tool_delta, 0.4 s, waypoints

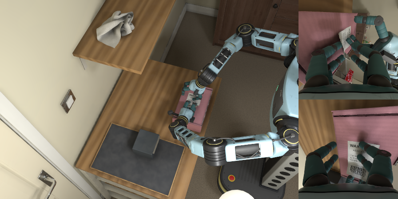R 130 1412 856, -34 93 12, 88 36 -32, 51, tips 19 -35 131, 19 32 130, -19 31 130, -19 -35 131. L 132 1401 771, 40 42 82, 15 -91 40, 20, tips 18 15 131, 19 -21 131, -19 -15 131, -19 15 131. Base. Camera 1517, -6 86 50, 100 7 0

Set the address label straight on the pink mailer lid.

R501501509502501500507t500500500i500506502m500512502r500500500 L501492474500500500495t500500500i500505499m500500500r500500501 B500500500
